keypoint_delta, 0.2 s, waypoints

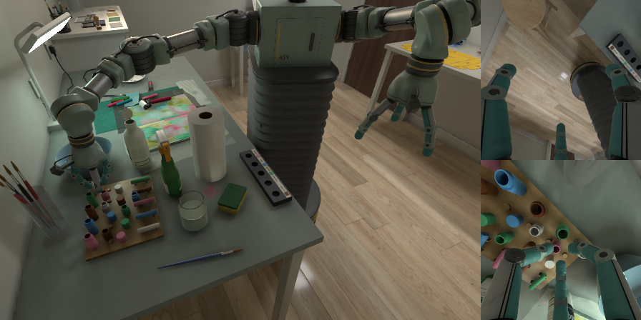R -432 576 571, -7 100 -7, -59 2 81, 28, tips 0 -22 147, 19 11 147, -19 11 147. L 364 361 530, 0 100 0, -100 0 -6, 142, tips 0 82 147, 71 -41 147, -71 -41 147. Base. Camera 648, 0 64 77, 100 0 0

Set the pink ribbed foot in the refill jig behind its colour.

R500504502501499496495499502t500500500i500500500m500500500 L500500500500500500500500500 B500500500
